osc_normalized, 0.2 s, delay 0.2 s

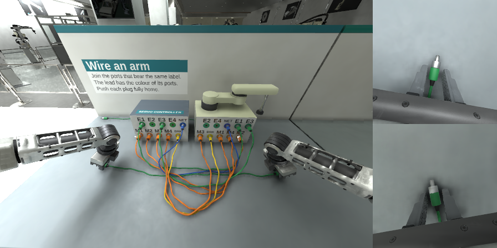R 453 -377 15, 8 -45 -89, -98 -19 0, 29. L 457 393 18, 3 45 -89, 100 -8 0, 28. Base. Head 3 36. Camera 127 4 498, 81 4 -59, 5 -100 0

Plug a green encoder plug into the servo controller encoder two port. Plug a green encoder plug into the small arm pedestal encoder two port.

[0.000, 0.000, 0.000, 0.000, 0.000, 0.000, 1.00, 0.000, 0.000, 0.000, 0.000, 0.000, 0.000, 1.00, 0.000, 0.000, 0.000, 0.000, 0.000]
